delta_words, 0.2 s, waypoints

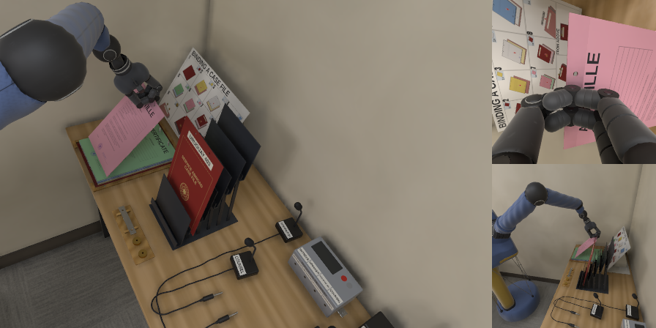R -184 801 966, 42 87 27, -73 50 -47, 0, tips 0 4 162, 15 -25 120, -15 -25 120. Base. Camera 1014, 13 73 67, 98 -18 0

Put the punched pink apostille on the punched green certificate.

R right 30 down 70 away 20 tipnear 9 tipleft 15t500514489i500499501m500498501 B500500500
